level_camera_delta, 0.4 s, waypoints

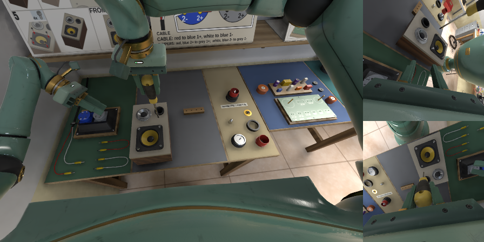R -91 290 277, 0 100 0, -100 0 -3, 31. L -301 410 294, 72 67 -19, 27 -52 -81, 40. Base. Head -5 59. Camera 596, 0 86 51, 100 0 0

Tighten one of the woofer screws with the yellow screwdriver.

R500504500500500500469 L501501500 B500500500
